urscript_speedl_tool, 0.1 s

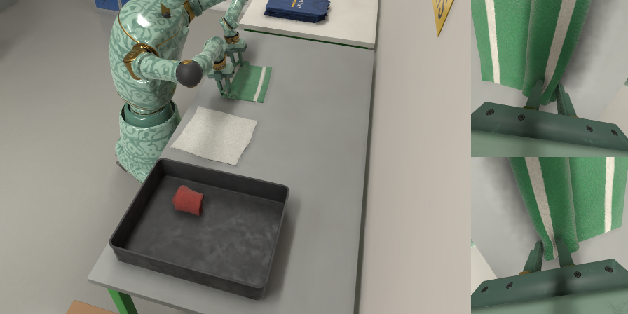R -36 1038 1412, 21 98 -6, 94 -21 -25, 27. L 20 1038 1621, 20 98 -6, -95 21 24, 27. Base. Camera 1063, 1 72 69, 100 -1 0

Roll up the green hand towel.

speedl(in_tool([-0.001, -0.013, -0.014, 0.00, 0.00, 0.00]), a=5) # right
rq_move(209) # right
speedl(in_tool([-0.001, 0.008, -0.012, 0.00, 0.00, 0.00]), a=5) # left
rq_move(210) # left
set_base([0.000, 0.000, 0.00])
